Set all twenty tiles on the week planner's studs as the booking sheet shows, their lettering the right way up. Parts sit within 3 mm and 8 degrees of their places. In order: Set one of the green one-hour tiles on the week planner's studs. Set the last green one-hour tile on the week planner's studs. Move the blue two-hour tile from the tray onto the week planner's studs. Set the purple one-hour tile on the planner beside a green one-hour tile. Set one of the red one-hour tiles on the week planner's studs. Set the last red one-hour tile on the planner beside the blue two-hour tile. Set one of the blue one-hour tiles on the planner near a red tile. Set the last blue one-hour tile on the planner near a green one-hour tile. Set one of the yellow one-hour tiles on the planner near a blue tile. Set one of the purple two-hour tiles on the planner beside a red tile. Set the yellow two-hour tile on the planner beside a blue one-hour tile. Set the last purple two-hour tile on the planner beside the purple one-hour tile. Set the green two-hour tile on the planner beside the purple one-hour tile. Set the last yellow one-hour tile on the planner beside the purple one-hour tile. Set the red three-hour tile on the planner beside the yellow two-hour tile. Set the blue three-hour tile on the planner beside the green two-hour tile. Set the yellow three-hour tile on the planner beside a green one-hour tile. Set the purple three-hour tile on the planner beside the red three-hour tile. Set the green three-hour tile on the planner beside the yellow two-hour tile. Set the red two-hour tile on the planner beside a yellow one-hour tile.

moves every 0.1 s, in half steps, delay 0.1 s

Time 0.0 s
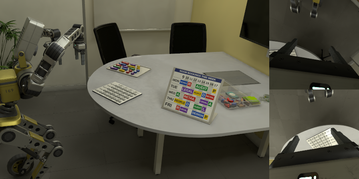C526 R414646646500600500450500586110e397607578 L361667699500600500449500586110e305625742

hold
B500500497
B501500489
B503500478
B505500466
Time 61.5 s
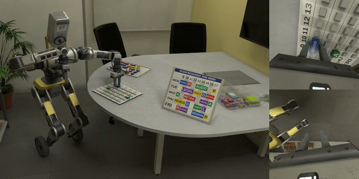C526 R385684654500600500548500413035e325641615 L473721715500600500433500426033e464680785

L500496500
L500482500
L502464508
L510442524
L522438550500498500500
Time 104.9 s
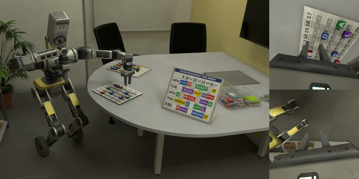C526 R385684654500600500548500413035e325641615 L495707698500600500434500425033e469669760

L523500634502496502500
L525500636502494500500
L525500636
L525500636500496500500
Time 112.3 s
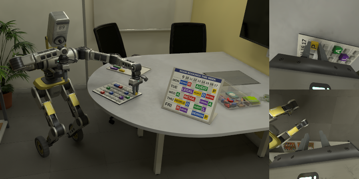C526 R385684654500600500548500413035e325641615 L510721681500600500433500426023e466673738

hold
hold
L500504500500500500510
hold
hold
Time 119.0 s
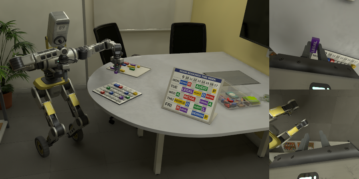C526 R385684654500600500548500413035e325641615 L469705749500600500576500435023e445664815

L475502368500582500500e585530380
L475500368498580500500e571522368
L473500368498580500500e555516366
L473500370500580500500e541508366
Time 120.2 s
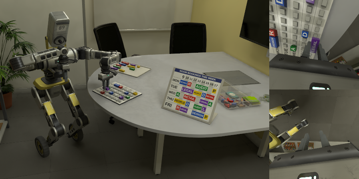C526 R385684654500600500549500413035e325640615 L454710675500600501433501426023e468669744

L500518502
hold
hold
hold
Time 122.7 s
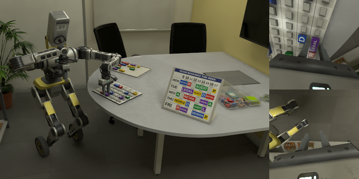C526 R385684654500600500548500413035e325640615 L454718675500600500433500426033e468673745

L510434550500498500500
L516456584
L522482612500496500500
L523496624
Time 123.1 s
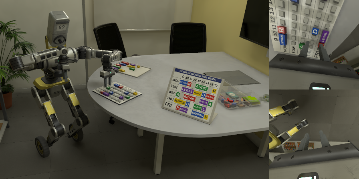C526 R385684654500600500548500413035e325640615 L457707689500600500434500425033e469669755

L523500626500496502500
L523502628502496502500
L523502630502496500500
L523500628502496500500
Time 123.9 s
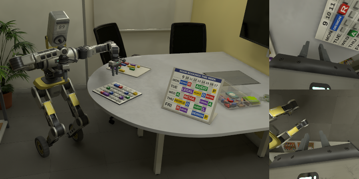C526 R385684655500600500548500413035e325640615 L468707747500600499439499421033e445664815

L523500628502494500500e406496570
L525500626e408496558
L525500626500496500500e414490544
L523502628502496500500e422492534
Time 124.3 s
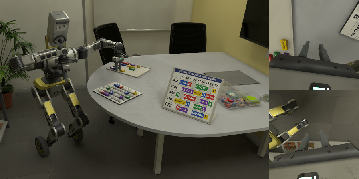C526 R385685654500600500548500413035e325640615 L473707775500600499442499419033e425662828

L521504626502496500500e436500524
L521516618502496500500
L518528598
L512536562500498500500
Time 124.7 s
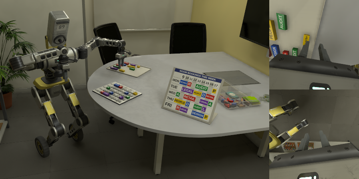C526 R385684655500600500549500413035e325640615 L477711800500600500444500417033e413662832

L506534530
L504524512
L502512502
hold
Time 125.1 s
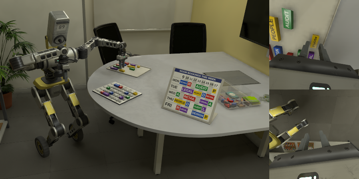C526 R385684654500600500548500413035e325640615 L478716804500600499445499417033e412662833

hold
hold
L502512496502498500500
L502526496502496500500
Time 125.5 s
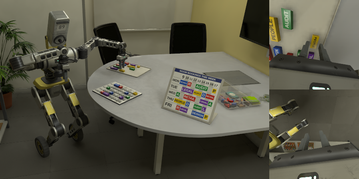C526 R384684654500600500548500413035e325640615 L478717804500600500445500416033e412662833

L500530496e502508500
L500528498e502512500
L500518500
hold
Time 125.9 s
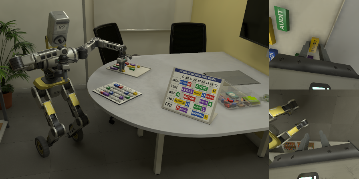C526 R385684655500600500548500413035e325640615 L478723803500600500446500416033e413664833

hold
hold
L500500500500500500467
hold
hold
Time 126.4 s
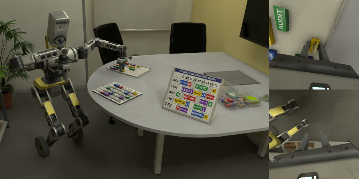C526 R385684654500600500548500413035e325640615 L478723803500600500446500416023e413664833

hold
L500492500
L500478500
L500454492500506500500
L500426476500518500500
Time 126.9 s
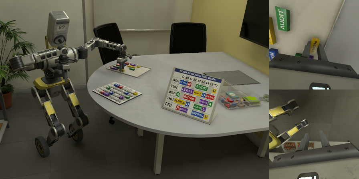C526 R385684655500600500548500413035e325640615 L478720803500600500446500416023e413663833

L502424448500542500500
L504448416500570500500e552506484
L506476394500590500500
L508492384500598500500
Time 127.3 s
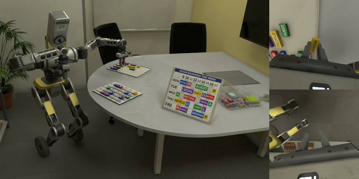C526 R385684655500600500548500413035e325640615 L479706789501600500418501443023e422663829

L507500380500600502500
L507502378500600502500
L509502380498600500500
L509500380498600500500
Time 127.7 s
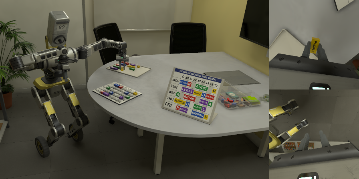C526 R385684655500600500548500413035e325640615 L480706764500600501401500514023e441664819

L509500380498600500500
L507500380500600500500
L507500382500600500500
Re500500500 L507500382500600500500e560506402
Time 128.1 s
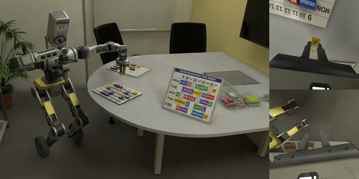C526 R385684655500600500548500413035e325640615 L482706738500600500438499578023e458667800

L507500380498600500500
L509498380498600498500
L507502380498600500500
L507502380500600500500
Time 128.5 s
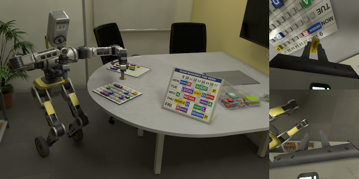C526 R385684654500600500548500413035e325640615 L483706715500600500498500600023e466667783

L506506394500590498500
L504518416498572498500
L504530446498546500500
L502538476500522500500
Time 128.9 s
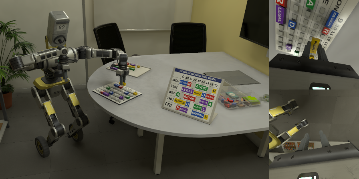C526 R385684654500600500548500413035e325640615 L485707693500600500559500581023e469668761

L502532494
L500522500
L500510502
hold
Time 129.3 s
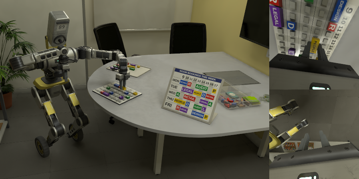C526 R385684655500600500549500413035e325640615 L485714689500600501567500574023e469671758

L500500500
hold
hold
L502510500
L504522500498502500500
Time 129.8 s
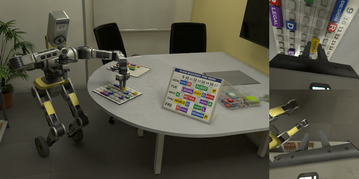C526 R385684654500600500548500413035e325640615 L485715689500600500567500574023e469671759

L502528500
L500526500500500500500
L500520500
L500514500
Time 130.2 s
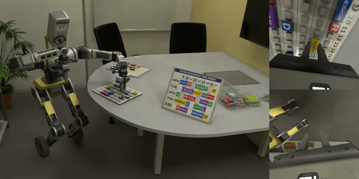C526 R385684654500600500548500413035e325640615 L485720689500600500567500574023e469673759

L500508500
hold
hold
L500500500
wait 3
L500500500500500500510
hold
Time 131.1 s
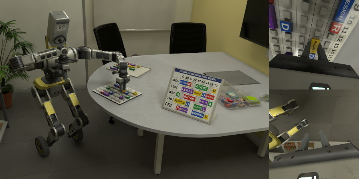C526 R385684654500600500548500413035e325640615 L485721689500600500567500574023e469674759

hold
hold
L500496500
L500484500
L502462506500496500500
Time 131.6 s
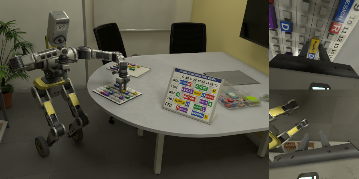C526 R385684654500600500548500413035e325640615 L485721689500600500567500574033e469674759

L504438524500486500500
L506432550500470500500
L510454582500448500500
L514480608500432500500
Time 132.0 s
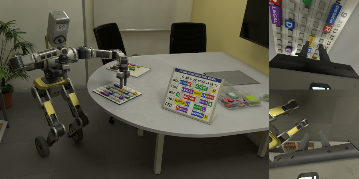C526 R385684654500600500548500413035e325640615 L486710695500600500558500581033e469669764

L513496622500426502500
L513500626500424502500
L515500626500422500500
L515500624502422500500
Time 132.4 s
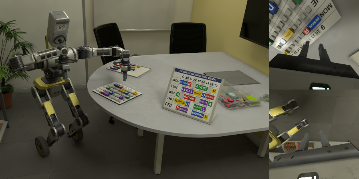C526 R385684654500600500548500413035e325640615 L489707723500600499501501600033e462668792

L513500624502422502500
L513500624500422502500
L515500624500422500500
L515500624500424500500
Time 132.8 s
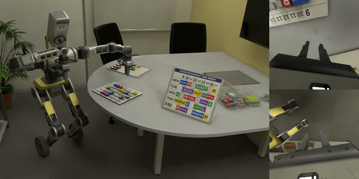C526 R385684655500600500548500413035e325640615 L492707750500600499446500584033e450665810

L515500626500424500500
L515500626500424500500e442492550
L515500624502424500500e448498540
L515502624502422500500
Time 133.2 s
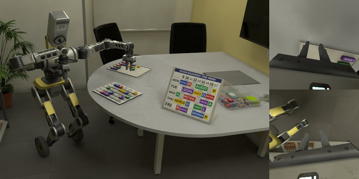C526 R385684655500600500548500413035e325640615 L495707774500600499412501547033e440663820

L513502624500422500500
L513500626500424500500
L515500626500424500500
L515500624502424500500e490498506
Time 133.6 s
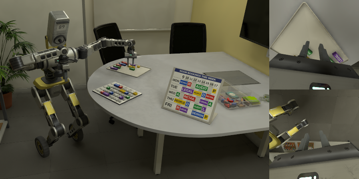C526 R385684655500600500548500413035e325640615 L498707801500600499400500490033e431661825

L515500624502424500500e496504502
L515506620500426500500
L514516614500430500500
L512528596502440500500
